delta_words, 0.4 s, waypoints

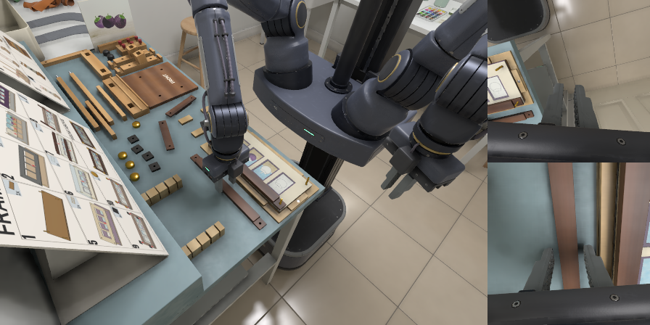R -6 607 432, 0 100 0, 75 0 67, 36. L 316 419 303, -1 100 -1, 37 0 -93, 13. Base. Camera 634, 5 77 64, 100 -7 0

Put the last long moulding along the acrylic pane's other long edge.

R down 13 near 1 tipaway 0 B500500500
